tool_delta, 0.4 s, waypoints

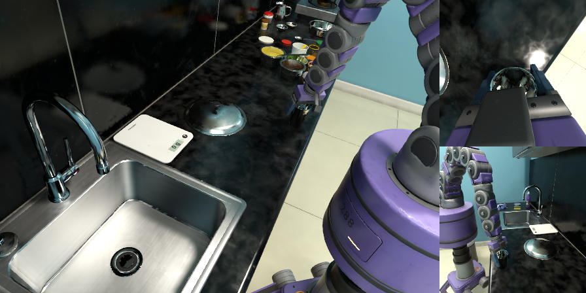R 365 640 957, -8 94 32, 97 1 23, 73. Base. Camera 1517, 7 66 74, 99 -10 0

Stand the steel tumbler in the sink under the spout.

R488458449503500489490
